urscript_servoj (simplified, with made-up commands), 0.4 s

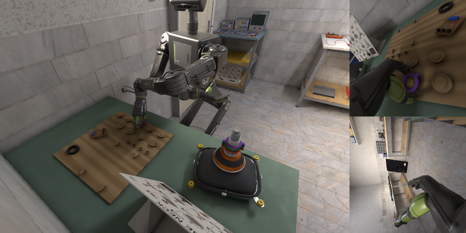R joints 40 -10 -90 95 -66 48 -118, 15 256 172, -93 11 34, -12 80 -59, 96, tips 15 -12 123, 21 106 124, 4 106 125, -13 107 122, -28 104 102. L joints 85 11 -109 95 56 -98 135, 478 55 30, 1 1 -100, -69 -72 -2, 65, tips 15 -7 125, 24 -88 126, 6 -87 125, -10 -40 66, -21 -39 59. Torso joints 377. Base. Camera 753 774 650, -47 -63 -62, -79 62 -3
right: servoj([0.6981, -0.1696, -1.5773, 1.6524, -1.1468, 0.8424, -2.0631])
right: rq_move(0)
right: set_thumb([0.015, -0.012, 0.123])
right: set_index([0.021, 0.106, 0.124])
right: set_middle([0.004, 0.106, 0.125])
right: set_ring([-0.013, 0.107, 0.122])
right: set_little([-0.028, 0.104, 0.102])
left: servoj([1.4880, 0.1906, -1.9020, 1.6643, 0.9737, -1.7057, 2.3600])
left: rq_move(82)
left: set_thumb([0.015, -0.007, 0.125])
left: set_index([0.024, -0.088, 0.126])
left: set_middle([0.006, -0.087, 0.125])
left: set_ring([-0.010, -0.040, 0.066])
left: set_little([-0.021, -0.039, 0.059])
set_torso([0.377])
set_base([0.000, 0.000, 0.0000])

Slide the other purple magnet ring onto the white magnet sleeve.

left: servoj([1.4864, 0.1870, -1.9010, 1.6608, 0.9735, -1.7066, 2.3603])
left: rq_move(106)
left: set_thumb([0.015, -0.011, 0.124])
left: set_index([0.024, -0.082, 0.126])
left: set_middle([0.006, -0.082, 0.125])
left: set_ring([-0.010, -0.041, 0.066])
set_base([0.000, 0.000, 0.0001])
